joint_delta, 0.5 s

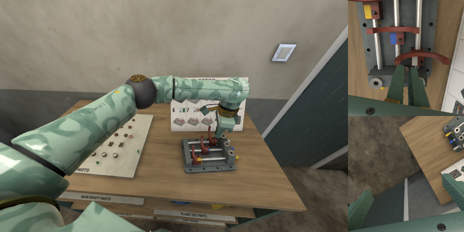R joints 142 31 -120 43 -128 157 121, 516 -368 481, 0 0 -100, 0 100 0, 110. L joints 96 2 -94 68 125 -105 20, 510 -29 131, -1 0 -100, 98 19 -1, 8. Torso joints 359. Base. Camera 137 30 523, 70 27 -66, 36 -93 0

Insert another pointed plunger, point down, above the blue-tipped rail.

R500501500501500500500500 L466389504359463517454492 B500500500
